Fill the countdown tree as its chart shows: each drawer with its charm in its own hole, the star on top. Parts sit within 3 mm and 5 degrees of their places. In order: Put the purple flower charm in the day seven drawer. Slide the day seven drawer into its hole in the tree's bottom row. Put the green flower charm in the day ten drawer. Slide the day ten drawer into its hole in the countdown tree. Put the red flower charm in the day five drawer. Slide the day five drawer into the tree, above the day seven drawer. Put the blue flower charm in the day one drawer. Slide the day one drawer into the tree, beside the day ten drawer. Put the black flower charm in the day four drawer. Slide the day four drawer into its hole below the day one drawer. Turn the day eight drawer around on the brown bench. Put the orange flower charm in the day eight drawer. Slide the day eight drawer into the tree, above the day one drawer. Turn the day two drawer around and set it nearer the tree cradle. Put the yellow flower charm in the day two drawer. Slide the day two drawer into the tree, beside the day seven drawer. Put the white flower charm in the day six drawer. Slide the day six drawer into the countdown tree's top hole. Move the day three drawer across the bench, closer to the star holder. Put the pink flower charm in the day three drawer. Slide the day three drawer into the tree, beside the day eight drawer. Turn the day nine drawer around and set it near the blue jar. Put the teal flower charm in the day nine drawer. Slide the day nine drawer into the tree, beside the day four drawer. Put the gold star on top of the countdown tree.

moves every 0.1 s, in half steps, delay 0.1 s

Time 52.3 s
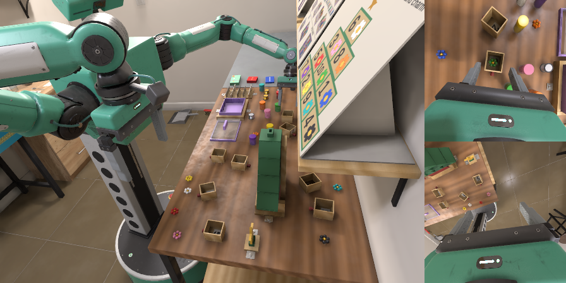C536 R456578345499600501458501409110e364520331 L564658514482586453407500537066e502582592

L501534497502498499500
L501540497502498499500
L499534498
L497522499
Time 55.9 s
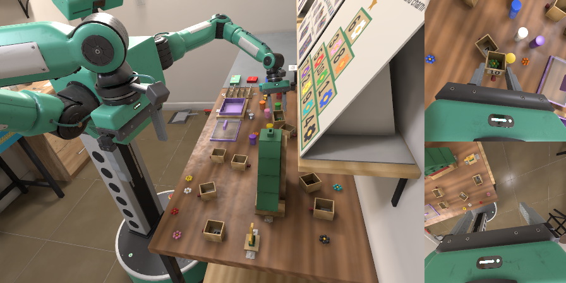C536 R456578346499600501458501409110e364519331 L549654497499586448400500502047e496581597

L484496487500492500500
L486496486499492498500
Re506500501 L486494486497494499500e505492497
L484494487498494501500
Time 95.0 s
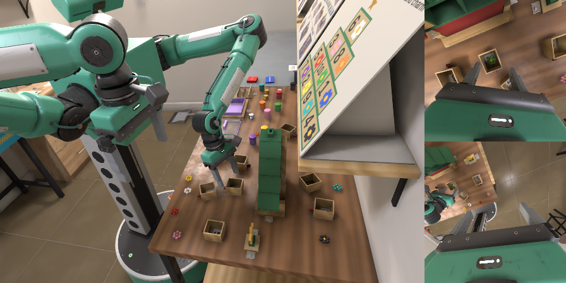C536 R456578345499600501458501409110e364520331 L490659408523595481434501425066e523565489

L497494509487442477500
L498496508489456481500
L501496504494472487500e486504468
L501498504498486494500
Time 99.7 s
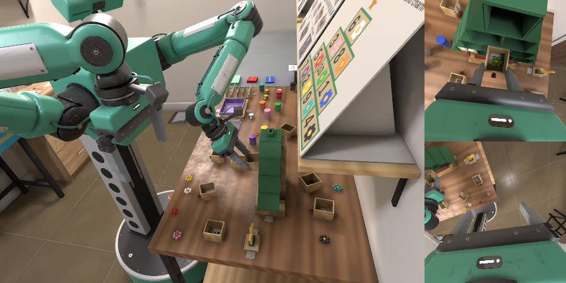C536 R456578345499600501458501409110e364520331 L508640406556581487477500403047e518553485

L507496500503500508500
L507494500501500509500
L507496500501500509500
L508496502
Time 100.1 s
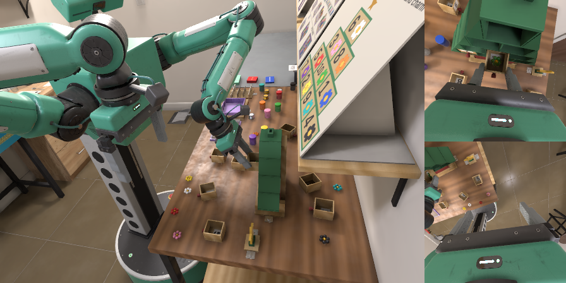C536 R456578345499600501458501409110e364520331 L509639406551585488477500403047e520554488

L508498502
L509498499
L509498499
L510498501
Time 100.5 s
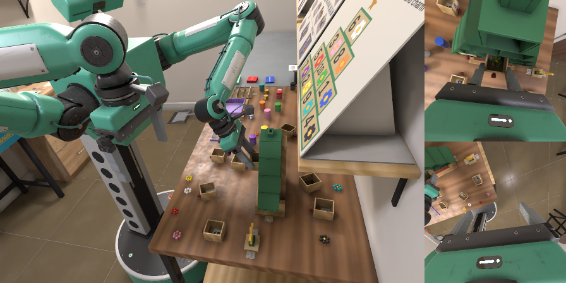C536 R456578345499600501458501409110e364520331 L512639405549586488477500403047e520555489

L510498501
L507498500
L507498500
L510498501
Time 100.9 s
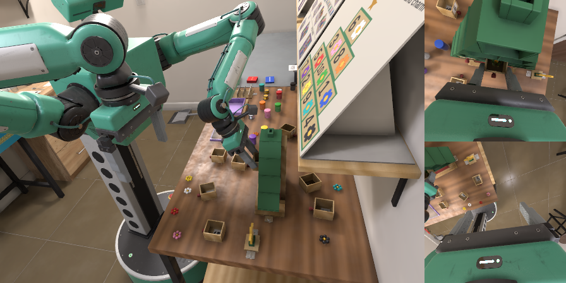C536 R456578345499600501458501409110e364520331 L514639405549586488477500403047e521555490

L507498500500500500510e498496497
hold
L499498503
hold
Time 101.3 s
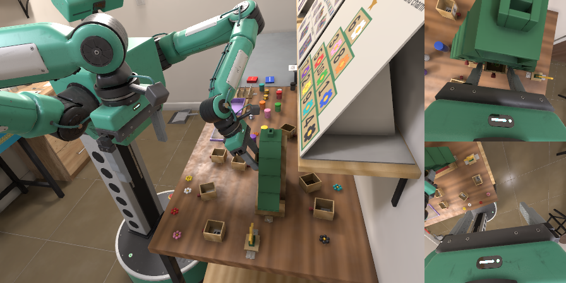C536 R456578345499600501458501409110e364520331 L515639404549586488477500403057e520554490

L498500504
L493500504
L489500505
L488500503
L489500505
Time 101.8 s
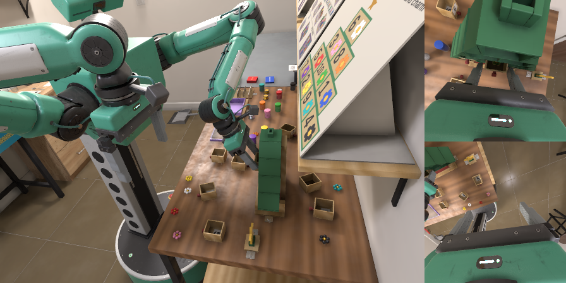C536 R456578345499600501458501409110e364520331 L514639405549586488477500403057e520554490

L489500505
L489500505
L489502505
L491502504
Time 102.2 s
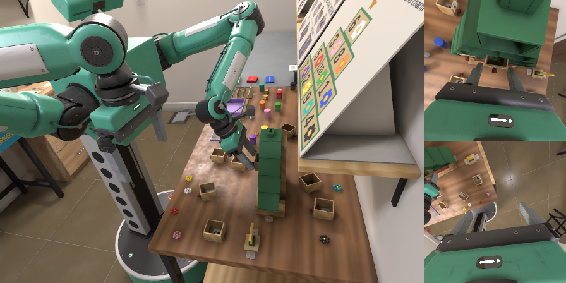C536 R456578345499600501458501409110e364520331 L512640405549586488477500403057e520554489

L491500504
L492500506
hold
hold
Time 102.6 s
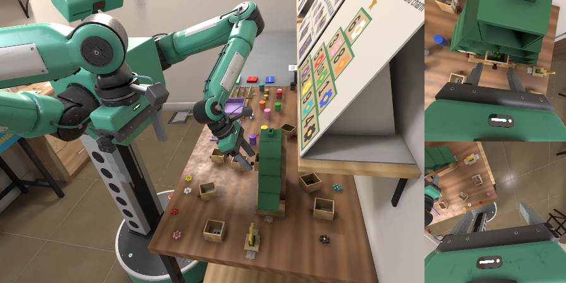C536 R456578345499600501458501409110e364520331 L510640406549586488477500403057e520555488

L499498503500500500469
hold
hold
hold
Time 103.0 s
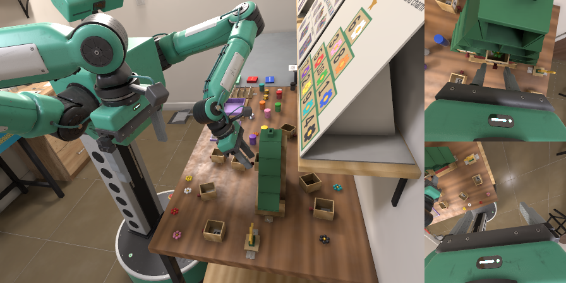C536 R456578345499600501458501409110e364520331 L510640406549586488477500403029e520555489

hold
L504498502
L507498500
L510498501
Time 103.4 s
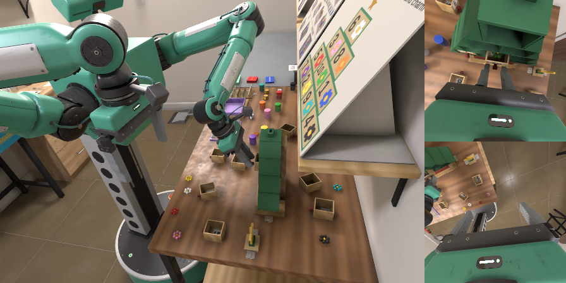C536 R456578345499600501458501409110e364520331 L510640406549586488477500403026e520555489

L510498501
L510498501
L509498499
L509498499
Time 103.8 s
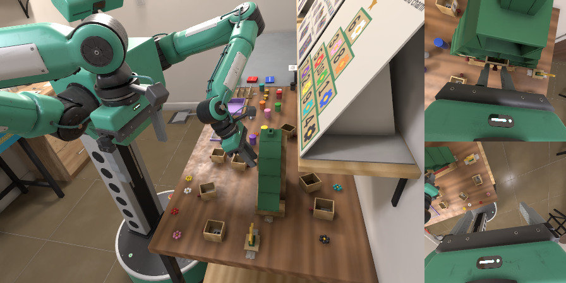C536 R456578345499600501458501409110e364520331 L513640405549586488477500403026e521555489

L509498499
L510498501
L508498502
L507498500
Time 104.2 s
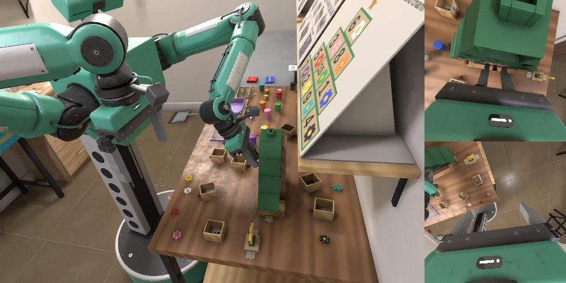C536 R456578345499600501458501409110e364520331 L515640404549586488477500403026e521556490

L509500499
hold
hold
hold
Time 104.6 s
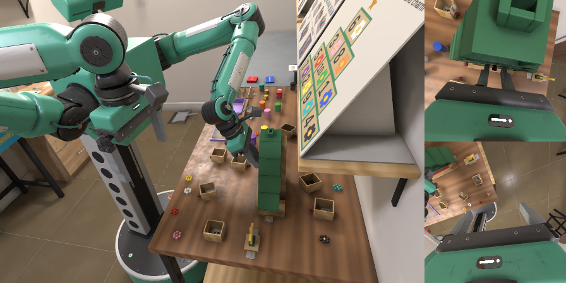C536 R456578345499600501458501409110e364520331 L516640404549587488477500403026e521556490

R490500499500506500460 L490498507e496492493
R476506492498514501460 L475498509
R453516481498524501460 L461498507500506500500
R433524472500534500460 L455500504501514502513
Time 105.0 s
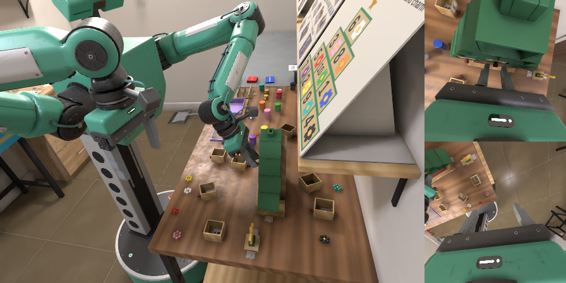C536 R452579343499600500452500412072e361521331 L513641405549586488476500403026e520555489

R415534465500542500476 L442508495503526505500
R406540464500544500500 L429518487503538508500
R417538469500538500500 L426522487504540509500e497512485
R432532478498528501500 L431520486506538508500
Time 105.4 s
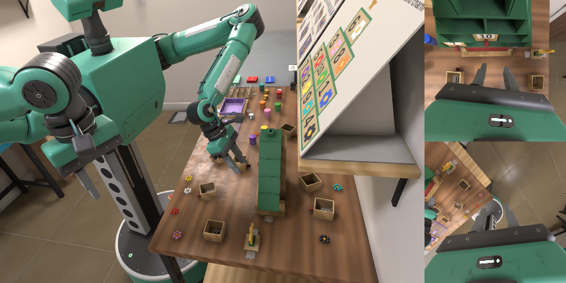C536 R434587336500600502428501431041e344535327 L499643403542589479455500411039e520556487

R438530483498524501500e448564498 L433520487504536507500
R438530483498524501500e441524523 L425522485506540508500
R434532484498524501500e434486546 L412526484507546510500
R437528484499524503500e441476549 L402528483508552509500
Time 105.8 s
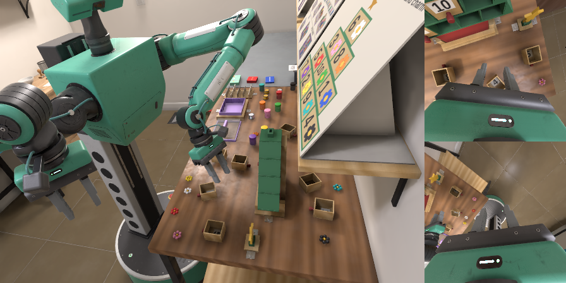C536 R422595331500600501416501446041e330549327 L484648399529592473431501428039e519559483

R455520489501520502500 L397532482510558508500
R477510494500514500500 L393534480512560507500
R492504498 L391536481513560506500e463522433
R497498502498502501500 L397532482512556504500
